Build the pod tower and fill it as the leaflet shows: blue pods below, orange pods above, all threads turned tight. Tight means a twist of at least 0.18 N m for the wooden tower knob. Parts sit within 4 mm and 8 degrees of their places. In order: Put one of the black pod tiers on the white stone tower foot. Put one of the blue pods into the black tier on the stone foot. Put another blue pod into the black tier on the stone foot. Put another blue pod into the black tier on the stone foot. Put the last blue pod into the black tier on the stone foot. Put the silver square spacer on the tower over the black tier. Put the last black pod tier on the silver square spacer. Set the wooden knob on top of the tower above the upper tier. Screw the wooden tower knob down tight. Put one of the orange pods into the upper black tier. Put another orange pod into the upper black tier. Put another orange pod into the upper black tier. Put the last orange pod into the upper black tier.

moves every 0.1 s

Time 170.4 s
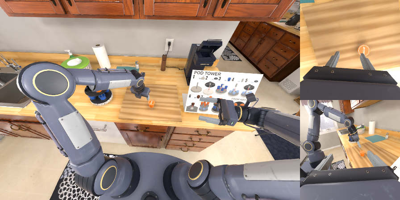C550 R557598319407518533534507594110e580536249 L489638366510595528593500464066e437543299

L538516493500509500500
L525511495500507499500
L511504497e503504508
Le498502503
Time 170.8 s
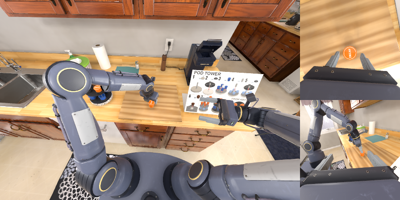C551 R557598319407518533534507594110e580536249 L500643364513596526589500455066e442546304

L499499499
hold
L500504500
L500512502
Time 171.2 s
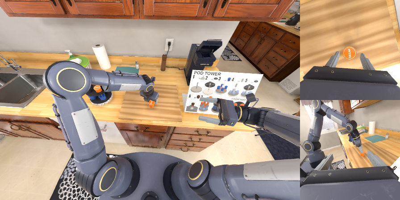C550 R557598319407518533534507594110e580536249 L501643364513596526589500455066e442546305

L500516502
L500516502
L500511501
L500505500
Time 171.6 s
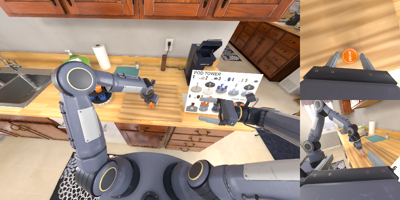C551 R557598319407518533534507594110e580536249 L501650365513596526589500455066e444548308

hold
hold
hold
L499499499500500500481
hold
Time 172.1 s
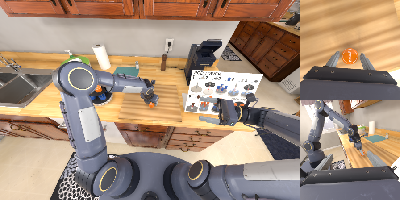C551 R557598319407518533534507594110e580536249 L501650365513596526589500455064e444548308

hold
hold
hold
hold
L499490499
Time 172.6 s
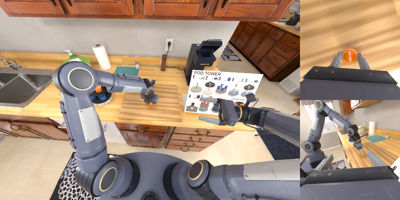C551 R557598319407518533534507594110e580536249 L501650365513596526589500455049e444548308

L496474500
L488460501500499500500
L476455502500497500500
L464459503500496500500
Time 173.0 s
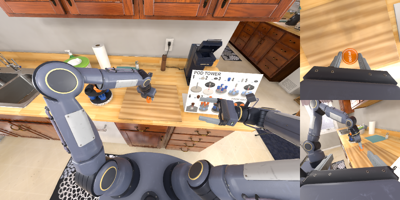C550 R557598319407518533534507594110e580536249 L496636366513596527590500457049e438544302

L453468505500495500500
L447477505500495500500
L445483505500495500500
L444484506500495500500
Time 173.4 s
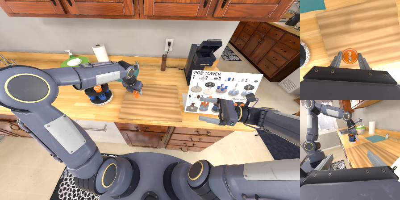C550 R557598319407518533534507594110e580536249 L473625368511595528593500464049e428541291

L443484506500494501500
L444484506500494501500
L444484506500494500500
L443484506500494500500
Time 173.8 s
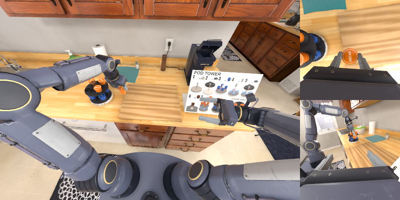C550 R557598319407518533534507594110e580536249 L452619371509596528596500471049e423540283

L443484506500494500500
L445484506500495500500
L444484506500495501500
L444484506500494501500
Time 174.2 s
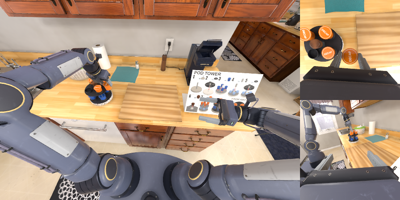C550 R557598319407518533534507594110e580536249 L425611374506596529598500479049e419540280

L445485506500494500500
L444485506500494500500
L444484506500495500500
L446490505500495500500
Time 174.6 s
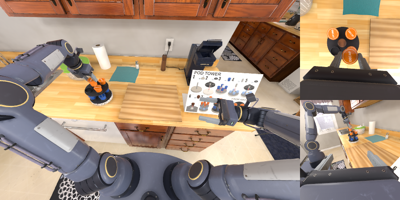C550 R557598319407518533534507594110e580536249 L402605377504596529599499487049e416542282

L446499505501494501500
L458512504
L477524502500498500500e489509507
L491524500500499500500
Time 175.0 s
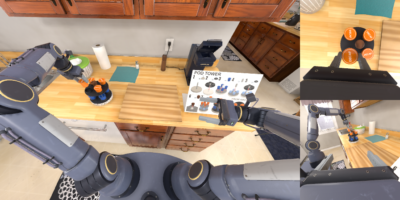C551 R557598319407518533534507594110e581536249 L388612378503596529600499492049e412546287

L498513499
hold
hold
hold
L500507499
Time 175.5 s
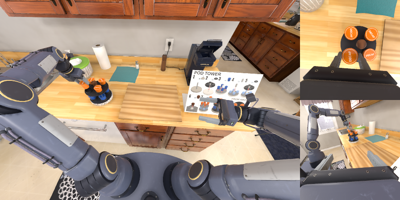C550 R557598319407518533534507594110e581536249 L387614378502596529600500493049e411547287

L501515500
L500520500
L500518499
L500515498
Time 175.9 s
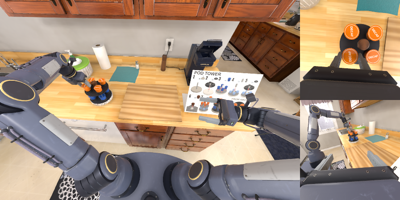C551 R557598319407518533534507594110e581536249 L387620378502596529600500493049e410548288

L501511499
L501505499
hold
hold
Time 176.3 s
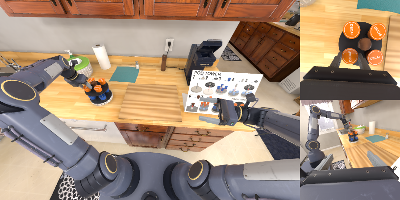C550 R557598319407518533534507594110e581536249 L387624378502596529600500493049e410548289

L500499499501500500518
hold
hold
hold
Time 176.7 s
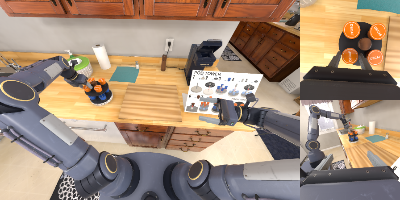C550 R557598319407518533534507594110e581536249 L387624378502595530600500493064e410548288

hold
hold
L501492498
L501479496
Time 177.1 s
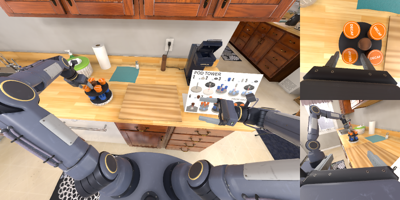C551 R557598319407518533534507594110e581536249 L387623378502595530600500493067e410548288

L504467491
L509461483
L513462475
L516467469
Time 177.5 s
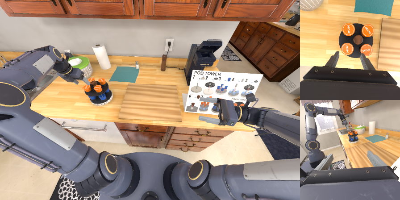C550 R557598319407518533534507594110e581536249 L391609372502595530600500493067e414543280

L518471465
L518473465
L516476468
L514480474
